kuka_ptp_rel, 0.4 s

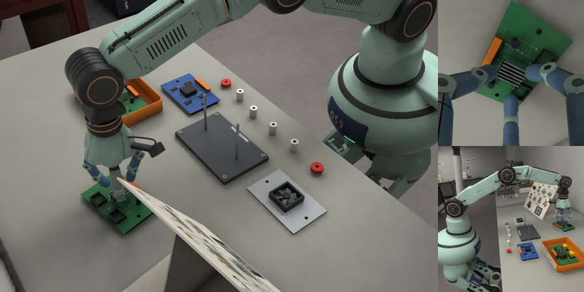R joints -2 50 50 -1 70 -15, 645 24 56, 1 -1 -100, 95 30 0, 37, tips 0 -26 147, 23 13 146, -22 13 146. Torso joints 212. Base. Camera 751 629 732, -34 -63 -70, -88 48 0

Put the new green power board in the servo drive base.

PTP_REL {A1 0.03, A2 1.24, A3 0.53, A4 -0.01, A5 -1.76, A6 -0.01}
GRIP(36.9)
